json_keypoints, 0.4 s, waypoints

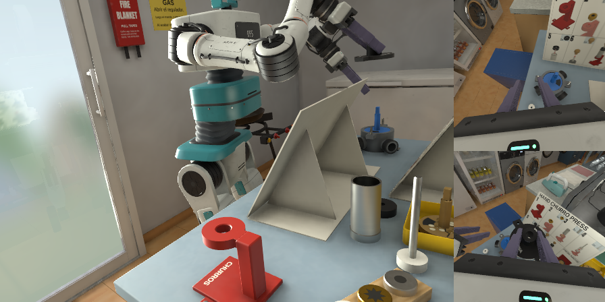R 522 9 341, 68 32 -66, 43 -90 0, 39. L 483 219 192, 64 6 -77, 10 -100 0, 46. Base. Camera 564 -1017 386, -46 84 -31, 89 44 -12
{"right": {"points": [440.7, -29.0, 420.2, 509.0, 36.1, 340.4, 534.5, -17.1, 340.7]}, "left": {"points": [406.3, 211.6, 284.3, 485.8, 186.4, 192.0, 479.3, 252.0, 192.0]}, "base": [0.0, 0.0, 0.000]}

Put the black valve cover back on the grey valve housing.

{"right": {"points": [451.9, 45.2, 366.2, 515.5, 114.0, 287.0, 542.0, 70.7, 286.9]}, "left": {"points": [389.3, 285.6, 267.1, 463.5, 245.3, 175.8, 469.8, 310.9, 175.7]}}
